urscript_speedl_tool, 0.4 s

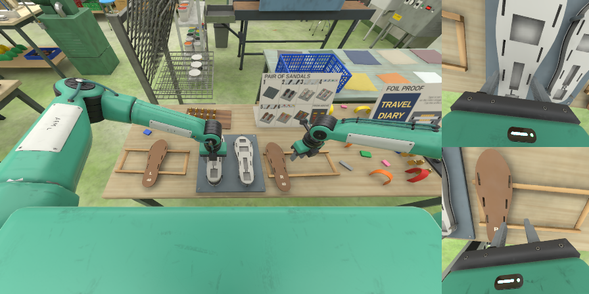R 355 603 335, -1 100 0, 96 1 30, 38. L -33 620 327, 0 100 0, 100 0 0, 68. Base. Head 0 57. Camera 1504, 0 84 54, 100 0 0

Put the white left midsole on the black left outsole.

speedl(in_tool([0.000, -0.001, 0.000, 0.00, 0.00, 0.00]), a=5) # right
rq_move(167) # right
speedl(in_tool([-0.001, 0.001, 0.010, 0.00, 0.00, 0.00]), a=5) # left
rq_move(111) # left
set_base([0.000, 0.000, 0.000])
set_head([0.00, 0.00])
